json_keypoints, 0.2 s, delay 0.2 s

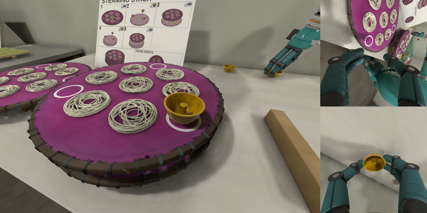R 634 -460 805, 19 9 -98, -43 90 0, 43, tips 0 -30 145, 12 29 147, -12 30 146. L 397 541 932, 15 -69 -70, 15 -69 71, 45, tips 0 31 146, 12 -30 147, -12 -30 147. Base. Head 0 38. Camera 188 0 972, 79 0 -62, 0 -100 0
{"right": {"points": [610.9, -470.9, 922.4, 647.6, -488.6, 805.2, 620.6, -432.2, 804.9], "thumb": [0.0, -30.2, 145.3], "index": [11.5, 29.4, 146.6], "middle": [-11.5, 29.5, 146.5]}, "left": {"points": [379.1, 624.2, 1016.2, 402.3, 518.9, 954.6, 392.6, 563.4, 908.7], "thumb": [0.0, 31.5, 145.6], "index": [11.5, -30.0, 146.9], "middle": [-11.5, -30.5, 146.9]}, "base": [0.0, 0.0, 0.000], "head": [-0.002, 0.663]}

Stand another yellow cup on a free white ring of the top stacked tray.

{"right": {"points": [610.9, -470.8, 924.3, 646.4, -486.5, 807.2, 621.5, -434.3, 806.9], "thumb": [0.0, -28.1, 145.3], "index": [11.5, 27.7, 146.6], "middle": [-11.5, 27.8, 146.4]}, "left": {"points": [379.0, 624.5, 1016.2, 402.3, 519.0, 954.6, 392.5, 563.7, 908.5], "thumb": [0.0, 31.1, 145.6], "index": [11.5, -30.1, 146.9], "middle": [-11.5, -30.0, 146.8]}}
